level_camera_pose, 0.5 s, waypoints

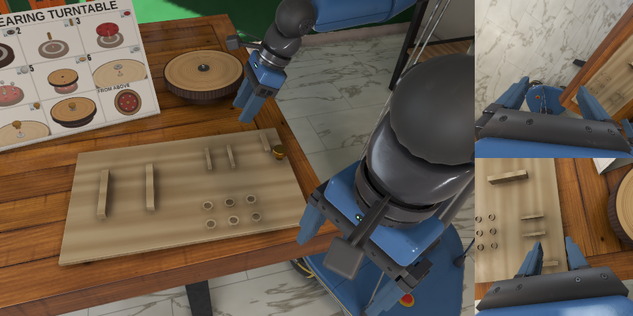R 8 488 646, -44 89 -10, -23 -1 97, 46. L 114 373 203, -13 99 2, -62 -10 78, 94. Base. Camera 584, -1 70 71, 100 1 0
R502622411456589490477499597046 L529593301487599502438490578094 B500500500

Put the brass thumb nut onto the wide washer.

R522627395459587472443500582046
